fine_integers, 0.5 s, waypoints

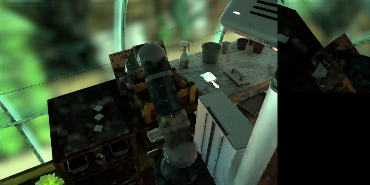R 146 -642 158, -13 -3 -99, 29 -96 -1, 40, tips 15 18 124, 24 73 125, 6 73 125. Base. Camera 230 407 908, -10 -78 -62, -98 20 -10
14623,-64163,15815,30889,4594,-2043,3970,1506,1850,12429,2366,7339,12528,572,7300,12499,0,0,0

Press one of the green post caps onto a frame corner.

14688,-64080,17302,30942,4692,-2047,5663,1552,648,12391,2326,8606,12535,540,8513,12519,-3,0,-2
